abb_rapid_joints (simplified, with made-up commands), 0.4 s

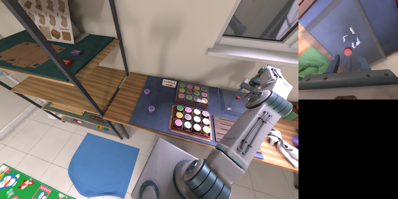R joints 21 66 14 38 -14 71 5, 763 -208 124, 9 -3 -100, 29 96 -1, 48. Torso joints 502. Base. Camera -12 185 724, 52 29 -81, 48 -88 0
MoveAbsJ [20.7,66.4,13.9,37.8,-14.0,71.3,4.9], v10, fine, tool0;
g_MoveTo 48.1;
Set_torso [501.9];
Set_base [0.0,0.0,0.0];

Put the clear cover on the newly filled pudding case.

MoveAbsJ [20.9,67.3,13.6,40.9,-14.0,67.4,5.3], v80, fine, tool0;
